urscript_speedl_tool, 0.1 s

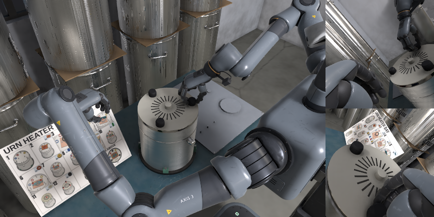R 115 704 754, 1 100 0, -100 1 6, 24, tips 17 27 123, 25 67 124, 6 67 124, -13 42 57. L -196 619 598, 18 94 30, -49 35 -80, 20, tips 17 -29 123, 25 -65 125, 6 -65 124, -14 -66 121. Base. Camera 991, 0 70 71, 100 0 0

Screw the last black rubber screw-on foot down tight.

speedl(in_tool([0.000, 0.004, 0.000, 0.00, 0.00, 2.10]), a=5) # right
rq_move(229) # right
set_thumb([0.000, 0.000, 0.000]) # right
set_index([0.000, 0.000, 0.000]) # right
set_middle([0.000, 0.000, 0.000]) # right
set_ring([0.000, 0.000, 0.000]) # right
speedl(in_tool([0.000, 0.000, 0.000, 0.00, 0.00, 0.00]), a=5) # left
rq_move(202) # left
set_thumb([0.000, 0.000, 0.000]) # left
set_index([0.000, 0.000, 0.000]) # left
set_middle([0.000, 0.000, 0.000]) # left
set_ring([0.000, 0.000, 0.000]) # left
set_base([0.000, 0.000, 0.00])
